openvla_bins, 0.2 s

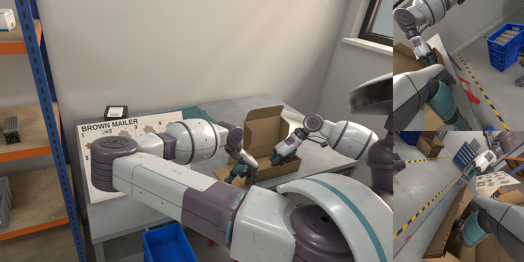R 382 162 1309, -16 75 65, -91 14 -40, 0, tips 23 52 149, 24 75 152, 9 54 86. L 177 214 1129, -21 88 43, -89 1 -46, 84, tips 21 14 152, 22 -127 154, 8 -54 93. Base. Camera 800, 6 -86 -51

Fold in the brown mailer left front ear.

128 128 128 128 128 128 27 127 116 131 126 142 131 128 127 132 119 127 138 128 128 128 180 128 128 128 128 128 128 128 128 128 128 128 128
